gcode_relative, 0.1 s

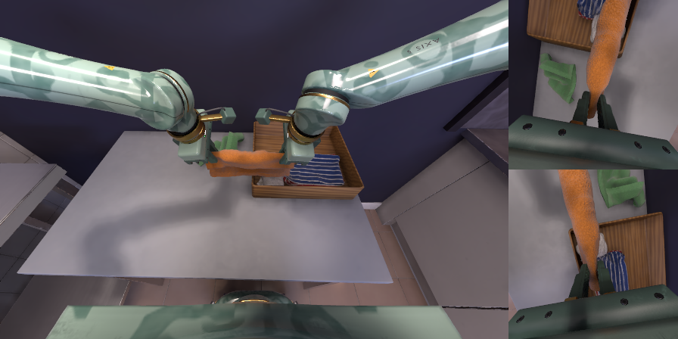R 462 -80 998, 29 15 -94, 96 -1 30, 17. L 467 112 998, 30 -15 -94, -95 0 -31, 16. Base. Head 0 52. Camera 153 0 1338, 62 0 -79, 0 -100 0

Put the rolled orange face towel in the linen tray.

T1 G91 G1 X0.0 Y0.0 Z0.0 A0.0 B0.0 C0.0 S16.5
T2 G91 G1 X0.0 Y0.0 Z0.0 A0.0 B0.0 C0.0 S15.9
M100 (base) 0.0 -1.2 0.0
